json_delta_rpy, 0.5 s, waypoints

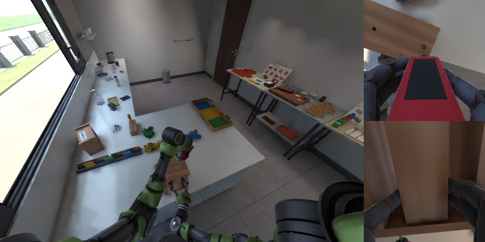R 433 -8 1002, 96 27 0, -27 96 0, 53, tips 0 -36 145, 12 35 146, -12 35 146. L 499 -64 1201, -1 1 -100, 47 -88 -1, 35, tips 0 26 144, 12 -27 146, -12 -25 146. Base. Head -6 43. Camera 113 -8 1850, 72 -7 -69, -10 -99 0

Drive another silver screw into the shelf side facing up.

{"right": {"position": {"x": -0.9, "y": -0.1, "z": -0.3}, "rotation": {"roll": 0.0, "pitch": 0.0, "yaw": 0.6}, "grip": 0.30, "thumb": {"thumb_x": 0.0, "thumb_y": 36.4, "thumb_z": -11.7}, "index": {"index_x": 0.0, "index_y": -32.6, "index_z": -11.3}, "middle": {"middle_x": 0.0, "middle_y": -32.6, "middle_z": -11.3}}, "left": {"position": {"x": -0.7, "y": 0.4, "z": -11.1}, "rotation": {"roll": -0.1, "pitch": 0.1, "yaw": -1.5}, "grip": 0.16, "thumb": {"thumb_x": 0.0, "thumb_y": -35.5, "thumb_z": -17.6}, "index": {"index_x": 0.0, "index_y": 29.6, "index_z": -11.0}, "middle": {"middle_x": 0.0, "middle_y": 28.9, "middle_z": -11.0}}}
